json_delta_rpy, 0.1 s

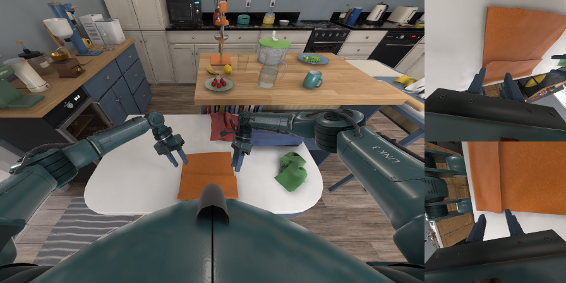R 434 -102 861, -60 19 -78, 80 15 -58, 42. L 444 138 876, -36 -40 -84, 1 -91 42, 42. Base. Head 0 49. Camera 107 0 1401, 66 0 -75, 0 -100 0

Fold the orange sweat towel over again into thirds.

{"right": {"position": {"x": 3.6, "y": 0.5, "z": 1.5}, "rotation": {"roll": -0.4, "pitch": -1.2, "yaw": -0.2}}, "left": {"position": {"x": 3.7, "y": 0.9, "z": 1.0}, "rotation": {"roll": 1.8, "pitch": 0.2, "yaw": 3.1}}}
